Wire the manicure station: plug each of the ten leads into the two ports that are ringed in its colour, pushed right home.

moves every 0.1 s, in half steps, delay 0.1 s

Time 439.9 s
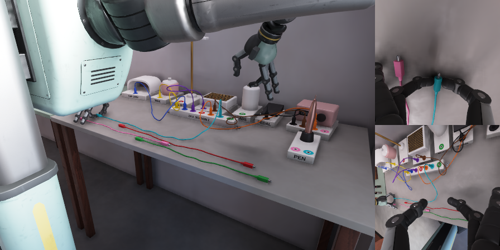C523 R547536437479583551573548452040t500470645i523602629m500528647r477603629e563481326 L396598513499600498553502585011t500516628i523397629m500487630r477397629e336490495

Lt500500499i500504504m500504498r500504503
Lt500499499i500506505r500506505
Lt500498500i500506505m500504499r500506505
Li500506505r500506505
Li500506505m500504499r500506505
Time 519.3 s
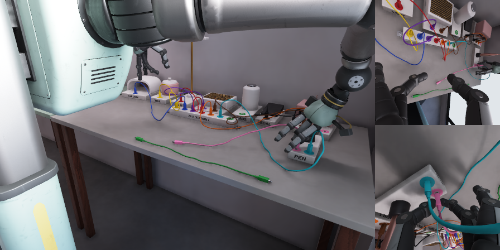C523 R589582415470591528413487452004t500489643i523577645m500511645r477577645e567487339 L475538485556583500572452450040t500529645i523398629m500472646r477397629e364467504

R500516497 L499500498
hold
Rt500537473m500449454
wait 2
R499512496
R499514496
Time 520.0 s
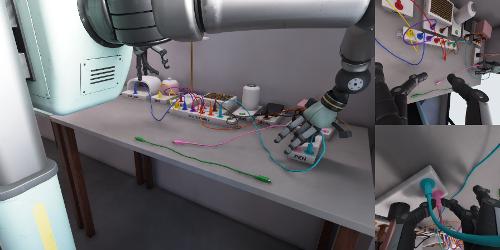C523 R589583415470591528414487452004t500490643i523577645m500512645r477577645e567488340 L475538485556583500572452450040t500529645i523397629m500472646r477397629e364467504

R499514496
R499516496
hold
hold
hold
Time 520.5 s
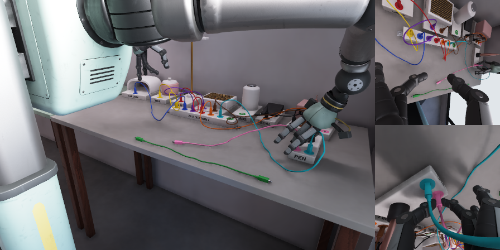C523 R589584415470591529414487452004t500491642i523577645m500512645r477577645e567488340 L475538485556583500572452450040t500529645i523397629m500472646r477397629e364467504

R499506496
R498498497
R499496498
R499496498
hold
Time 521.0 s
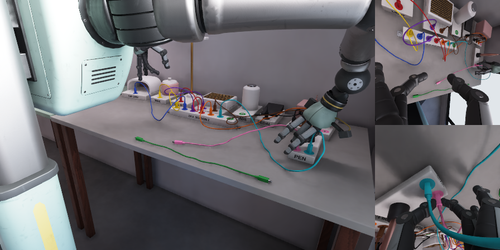C523 R589583415470591528414486452004t500491642i523577645m500512646r477577645e567488339 L475538485555583500572452450040t500529645i523397629m500472646r477397629e364467504

hold
R497496500
hold
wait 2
Rt500535475m500449454r500501500 L501508487492486506500t500498500m500501500
Rt500524485i500507497m500459470r500507497 L506518474481470511500t500494500m500505500
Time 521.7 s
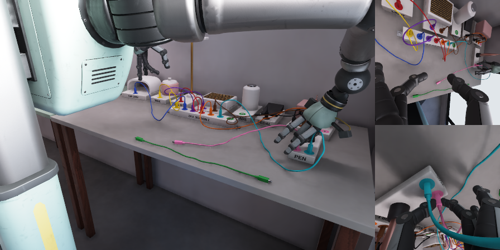C523 R589583415470591528413487452004t500490643i523577645m500512646r477577645e567488339 L475539484554584500575452454040t500529645i523397629m500472646r477397629e366466504

Rt500501498i500514493m500488493r500514492 L514530461473454517500
R499494498t500482502i500518489m500513501r500516490 L517540451466440521500m500505500
R499480498t500480502m500517501r500514491 L521552436466432524500t500496499i500501501m500504499r500501501e614488503
R497462500t500479502i500512491m500519501r500510493 L525560424468430525500t500499500i500499500m500501500r500500501
R493438497t500490501m500510501r500507495 L527564417471428525500
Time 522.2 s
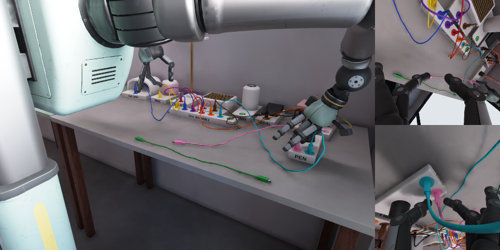C523 R589579415470591528413487452035t500473645i523596634m500526646r477596634e567487338 L480551469536593499592464515027t500523645i523397629m500478646r477397629e393464505

R490420497t500497500i500506496m500503500r500506496 L527564420474428523500
R486404498m500499500r500505497 L524566420477424523500
R486402498t500501500 L522568423483424524500r500499499
R489416498 L523574428486422525500e620546452
R494442499500498500500m500499500e500476507 L521576439487426524500e601552449
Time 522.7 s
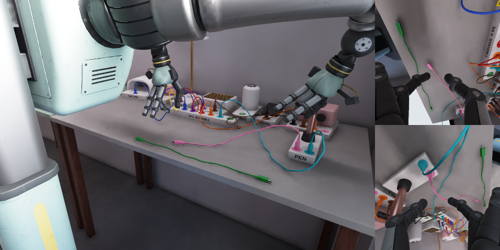C523 R587558415471591529413487452041t500470645i523602629m500529646r477602630e565483333 L487568450516599499569489572028t500523645i523398630m500478646r477399630e422471499

R497448502507484495500r500501499 L515572455492436520500
R495448503514468488500 L508564473495448518500e555538467
R492448506523448481500 L501550487498460511500e536520475
R489450508530434474500 L499534496499474506500e522510482
R486452512533428470500 L497522500500488503500e510512493
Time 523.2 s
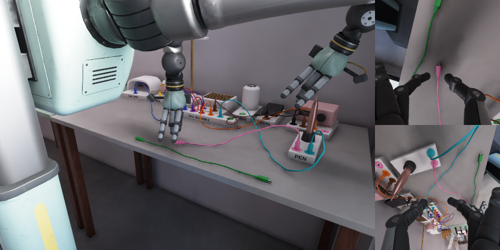C523 R586544415472590532431504428040t500470645i523602629m500528646r477601630e564479332 L490585442501600498526501597028t500523645i523398630m500478646r477399630e441482488

R484454516531428468500 L497512500
R482456520533428467500
R479460522532430465500r500502498 L498500501
R478462525532428463500
R475466527530430462500
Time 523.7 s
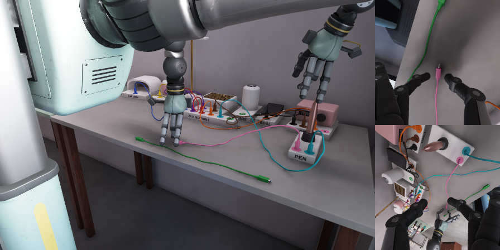C523 R582533421476588541496542409040t500470645i523602629m500528646r477601630e563478328 L490588441500600498523502597028t500523645i523398630m500478646r477399630e442483487

R473468531531430461500
R473472531530434462500
R475478527525442466500
R479482522520452469500
R484486516512468479500e500490503
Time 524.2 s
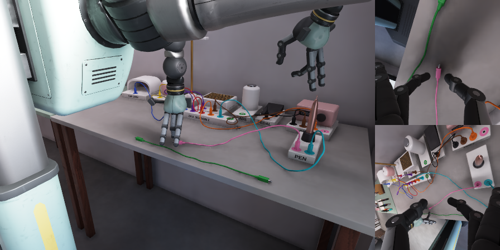C523 R576526429478584549561551440040t500470645i523602629m500528646r477601631e563479326 L490588441500600498523502597028t500523645i523398630m500478646r477399630e442483487

R488488511510480486500
R490492507505490494500
R494496502502496499500
R497498502
hold
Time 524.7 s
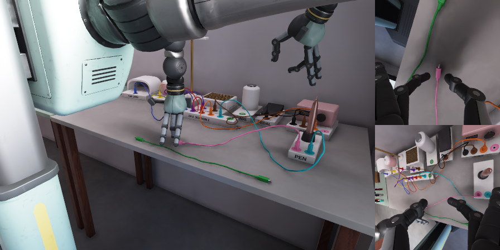C523 R574524431479583551574548452040t500470645i523602629m500528646r477601631e562477326 L490588441500600498523502597028t500523645i523398630m500478646r477399630e442483487

hold
hold
L497506500t500496500i500499499m500503500
L496514501t500495500m500504500
L496516501m500504500
L498516501t500499500m500501500
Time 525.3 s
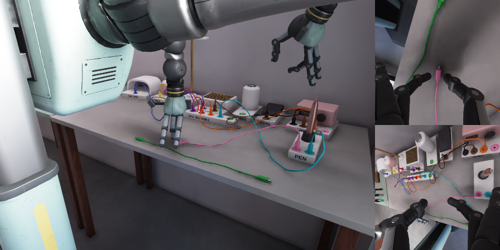C523 R574524431479583551573548452040t500470645i523602629m500528646r477601631e562477326 L490590442500600498523502597023t500520645i523399631m500480646r477399630e442484487

L497516500t500496498i500500499m500506498r500500499
L497518500t500499500i500498498m500501500r500499499
L497514500t500499500i500498498m500501500
L497508500t500496499i500498498m500504499r500498499
Lt500493498i500502502m500510497r500502502
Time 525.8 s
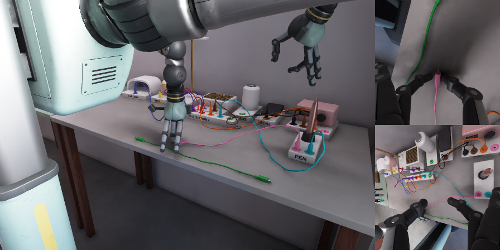C523 R574524431479583551573548452040t500470645i523602629m500528646r477601631e562477326 L490594442500600498523502597016t500517644i523401632m500484646r477400631e443488487

Lt500492497i500505504m500511496r500506505
Lt500503501i500496496m500497502r500497497
Lt500505502i500495496m500494503
Li500494495m500493503r500496496
Lt500503502m500498501r500496496
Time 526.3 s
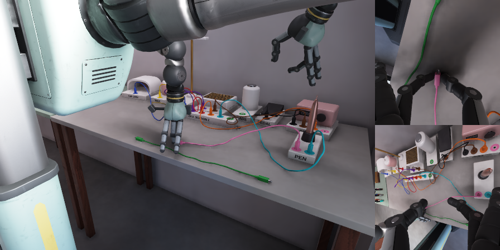C523 R574524431479583551573548452040t500470645i523602629m500528646r477601631e562477326 L490594442500600498523502597013t500516644i523398630m500485646r477401633e443488487

Lt500498501i500499499m500503500
R497498500 Lm500504500
Lt500497501m500505500
Lt500497501m500502500
Lt500499499m500504498r500496497
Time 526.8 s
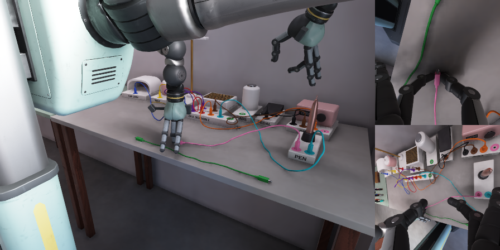C523 R574524431479583551573548452040t500470645i523602629m500528646r477601631e562477326 L490594442500600498523502597009t500514645i523399631m500487647r477402633e443488487

Lt500496498i500501500m500509496r500498499
Lt500493497i500504504m500513494r500503502
Li500507505r500507506
Li500506505r500507506
Li500507505m500511496r500504503
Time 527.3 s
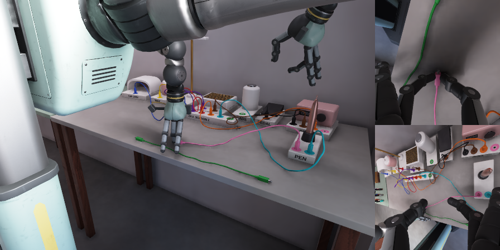C523 R574524431479583551573548452040t500470645i523602629m500528646r477601631e562477326 L490594442500600499523501597007t500514644i523406637m500489646r477407637e443488487

Li500507504r500504502
hold
R494498502 Li500504503r500501501
R476510514 L498488497i500506503
R455524529 L499470498
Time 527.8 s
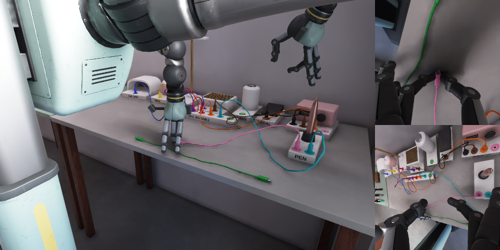C523 R574524432479583551573548452040t500470645i523602629m500528646r477601631e562477326 L490594442500600498523502597007t500514644i523413641m500489646r477414642e443488487

R446530538 L508448504495508493500t500492497i500501500
R446530538 L519434506491518484500i500502501
R458522527 L542424512485528472500i500504501
R474512516 L563418517484538463500e440464537
R487502506 L575424520485542457500
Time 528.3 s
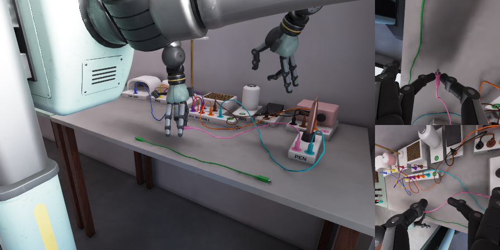C523 R562532441479584551573548452040t500470645i523602629m500528646r477601631e564477330 L497578444514598489539505592007t500514644i523421644m500489646r477412641e435480492

L583430520488542455500
R499498498 L587432522491540452500
L584434522493538451500
L588434524495536447500
L585436521498534448500
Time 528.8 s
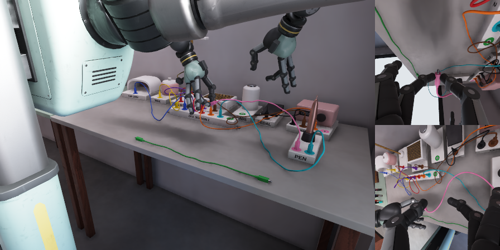C523 R562532441479583551573548452040t500470645i523602629m500528646r477601631e564478330 L524557450549581467571485569007t500514644i523422645m500489646r477412641e421480501

L588440517501532446500
L593442511503530444500e507528500
Re500492503 L580458500503524452500
L569472491505518458500
L547488484503510469500
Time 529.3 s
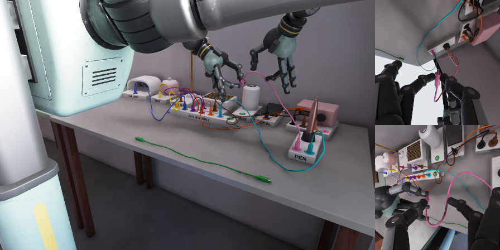C523 R562532441479583551573548452040t500470645i523602629m500528646r477601631e564478330 L546545452569557454572453551007t500513644i523422645m500489646r477412641e423485500

L533498481502506479500
L520500486501504487500
L510500490
L501500494
hold
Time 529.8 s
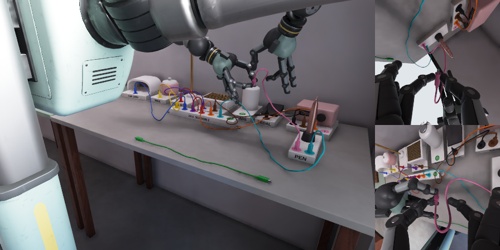C523 R562532441479583551573548452040t500470645i523602629m500528646r477601631e564477330 L554544448573547451568443547007t500513644i523422645m500489646r477412641e427491498

L497498500
hold
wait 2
R503492508
R508486514
R511482516
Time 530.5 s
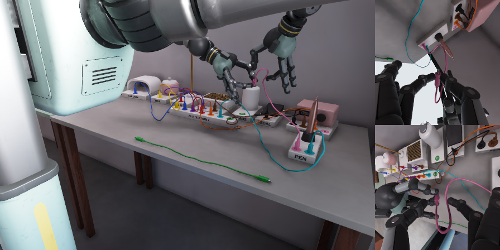C523 R562531442479583551573548452040t500470645i523602629m500528646r477601631e564476332 L554544448574547451568443547007t500513644i523422645m500489646r477412641e428491498

R510484515
R504488509
hold
hold
hold
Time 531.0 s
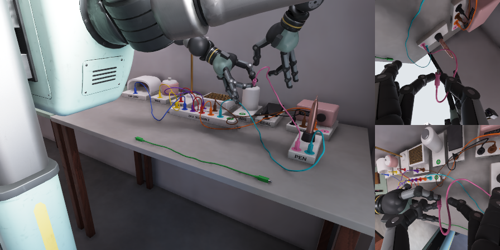C523 R564529445479583551573548452040t500470645i523602629m500528646r477601631e564474334 L554544448574547451568443547007t500513644i523422645m500489646r477412641e428491498

R497492500 L483500500
R497486500 L465504502
R497480500 L447508505
R496478501 L435508504
R496480501 L430508505
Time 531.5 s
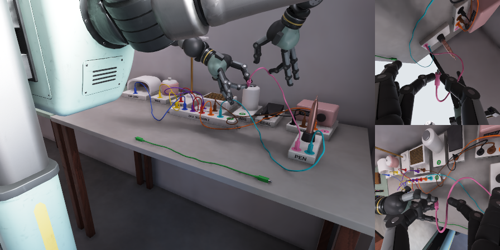C523 R565527445479583551573548452040t500470645i523602629m500528646r477601631e564474334 L548545449574547452567443547007t500513644i523422645m500489646r477412641e422491501

R494484499 L433510505i500500501m500510496
R482492495 L446508503
R468500493 L462504502
R449504490 L476502500
R435506487 L486500500
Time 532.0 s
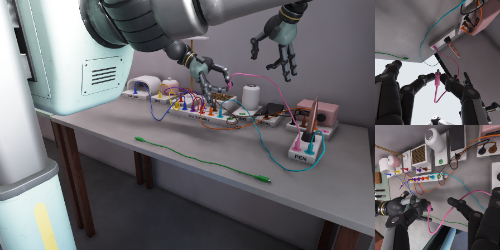C523 R561524444479583551573548452040t500470645i523602629m500528646r477601631e564473334 L533548450574547452567443547007t500513644i523422645m500489646r477412641e409492506

R432508487 L490500500
R432508487
R444506490
R458504493
R475502496
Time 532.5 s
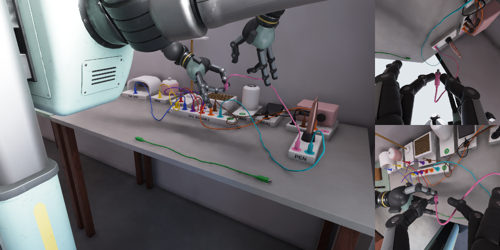C523 R545526441479583551573548452040t500470645i523602629m500528646r477601631e563476330 L531548450574547451568443547007t500513644i523422645m500489646r477412641e407493506

R485500496
R492498499
R494498499
hold
hold
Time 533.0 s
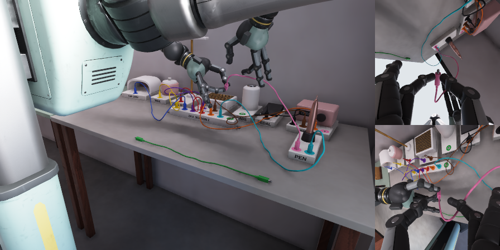C523 R541527441479583551573548452040t500470645i523602629m500528646r477601631e563476330 L531548450574547451568443547007t500513644i523422645m500489646r477412641e408493506

R494510502500498497500
R489520505
R486526505499498498500e502494510
R486524505499498498500
R489524505500498497500
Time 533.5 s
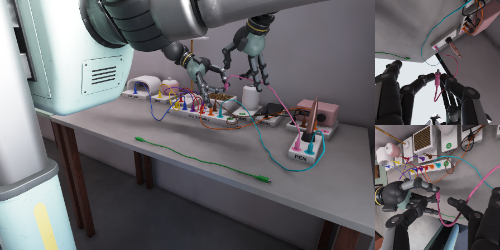C523 R539532442479584550575547453040t500470645i523602629m500528646r477601631e564475331 L531548450574547451568443547007t500513644i523422645m500489646r477412641e408492506

R488524504500498497500
R491514501
hold
hold
hold
hold
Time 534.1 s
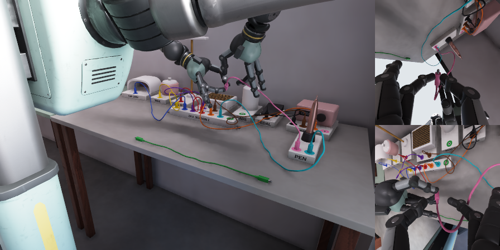C523 R538536442480584550576546454040t500470645i523602629m500528646r477601631e564476332 L531548450574547451568443547007t500513644i523422645m500489646r477412641e408493506

R495506503r500502498
R492514506t500504500m500496500
R490518507t500505500m500495500
R489520505r500502498
R489520505t500505500m500495500
R487520506t500505500m500495500
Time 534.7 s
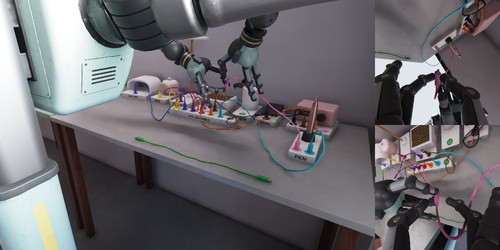C523 R537540444480584550576546454032t500474645i523602629m500524646r477600631e565477334 L531548450574547451568443547007t500513644i523422645m500489646r477412641e408493506

R490514507t500505500m500495500
R495506503t500505500m500495500
R496502501t500505500m500495500
Rt500505500m500495500
Rt500505500m500495500
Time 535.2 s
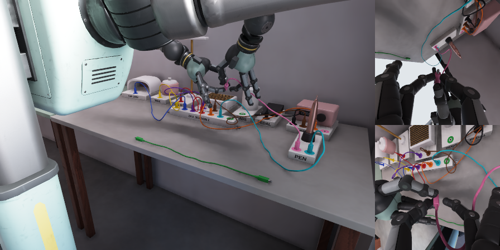C523 R536544445480584550576546454017t500481645i523602629m500517646r477600632e565477336 L531548450574547451568443547007t500513644i523422645m500489646r477412641e408493506

Rt500504500m500495500
Rt500505500m500495500
Rt500499500m500495500
Rt500507497m500489495r500502498
Rt500524488i500497503m500466479r500499500
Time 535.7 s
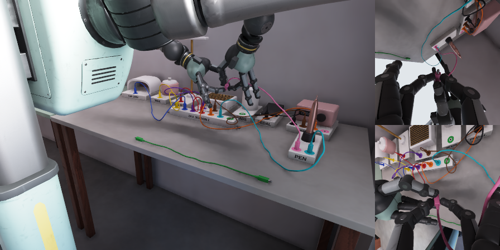C523 R535544445480584550576546454009t500484645i523602629m500511647r477600632e565477336 L531548450574547451568443547007t500513644i523422645m500489646r477412641e408493506

Rt500537476i500494505m500452458r500497503
Rt500540471i500494505m500449450r500495504
Ri500494505m500449451r500495504
Rt500538472i500494505r500495504 Lt500491496m500509497
Ri500493505r500495503
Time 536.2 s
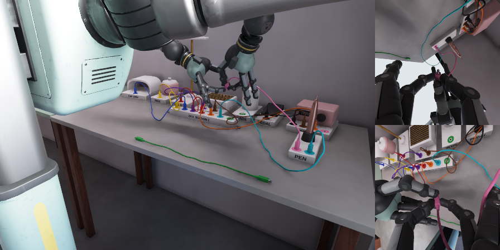C523 R535544446480584550576546454004t500488644i523596634m500510646r477594636e565477336 L531548450574547451568443547007t500513644i523422645m500489646r477412641e408493506

hold
Rr500497502
Ri500496503r500494503 Lt500494497m500508497r500499499
Lt500498499m500503499r500499500
Lt500501500m500499500
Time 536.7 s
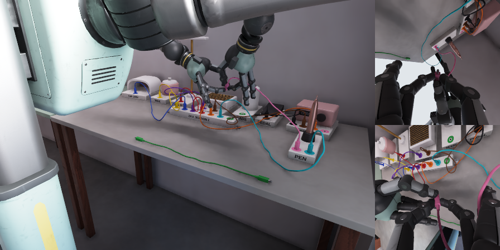C523 R535544446480584550576546454004t500488643i523589640m500510646r477588640e565477336 L531548450574547451568443547007t500513644i523422645m500488647r477413641e408492506

Ri500501500r500495502 Lt500501500r500499499
Rr500495503 Lt500501500m500499500
Lt500501500m500499500
Lt500503500m500497500
Lt500508500i500492496m500493499r500496498
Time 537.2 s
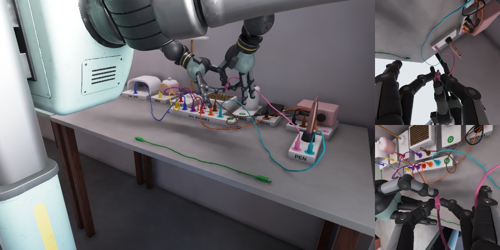C523 R535544445480584550576546454004t500488643i523588641m500510646r477580645e565477336 L531548450574547451568443547011t500515644i523422645m500487647r477413641e408493506

Lt500514501i500486492m500490500r500490493
Lt500513501i500486492m500488500r500489492
Li500487491
Li500488491r500494494
Lt500502500i500490492r500496496
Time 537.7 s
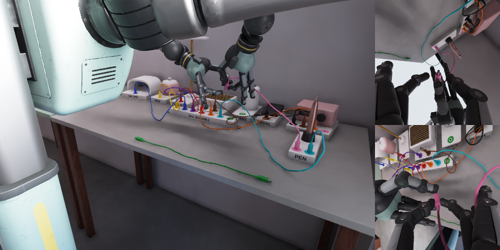C523 R535544445480584550576546454004t500488643i523588641m500510646r477579645e565477336 L531548450573547451568443547036t500528645i523408637m500475647r477402634e408493506

Lm500499500r500496497
hold
hold
R498498497 L496496501
R506492491 L489492505
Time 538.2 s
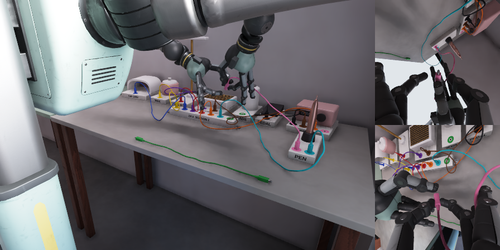C523 R535544445480584550576546454004t500488643i523588641m500510646r477579645e565477336 L531548450574547451568443547039t500530645i523398630m500473647r477398630e408493506

R516486484501502502500 L479484512
R533484484496514508500 L468472525
R550486492490532514500 L464462535
R569492508484552523500 L473450546e465464505
R581500521482568530500e505484531 L481444550503500500500
